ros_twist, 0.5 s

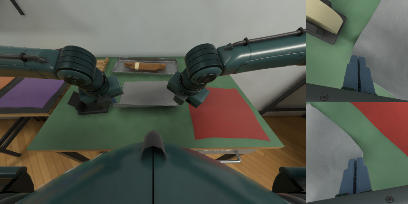R 379 -101 910, 34 -1 -94, -58 -78 -21, 2. L 379 154 909, 36 1 -93, 34 -93 13, 1. Base. Head 0 50. Camera 106 0 1228, 64 0 -77, 0 -100 0

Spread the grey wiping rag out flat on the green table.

right_twist: {linear: {x: -0.080, y: -0.001, z: -0.074}, angular: {x: 0.02, y: 0.18, z: -0.05}}
right_gripper: {position: 0.000}
left_twist: {linear: {x: -0.078, y: -0.002, z: -0.075}, angular: {x: 0.01, y: 0.18, z: 0.03}}
left_gripper: {position: 0.001}
cmd_vel: {linear: {x: 0.000, y: 0.000}, angular: {z: 0.000}}
head: {pan: 0.00, tilt: 0.00}
